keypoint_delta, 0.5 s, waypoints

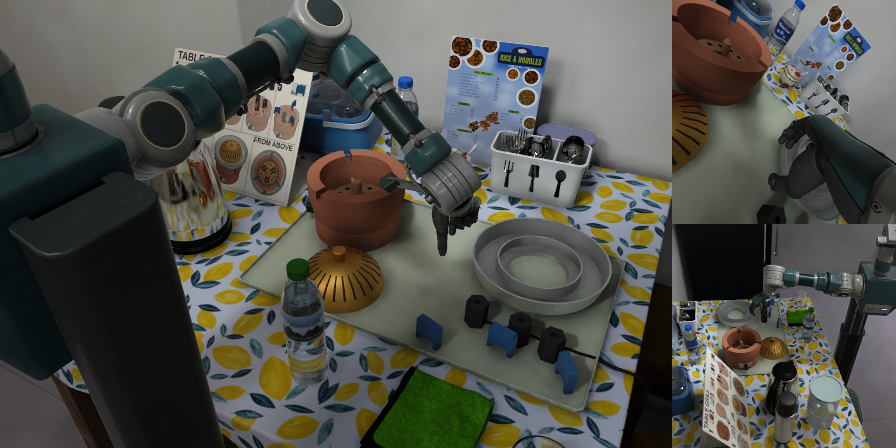R 174 704 871, 2 100 0, 30 -1 95, 47, tips 15 16 124, 24 78 126, 7 78 126, -10 40 66, -22 39 60. Base. Camera 845, -3 60 80, 100 4 0

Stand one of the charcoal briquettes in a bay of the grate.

R560558416509500492488502506t500500500i500500500m500500500r500500500l500500499 B500500500
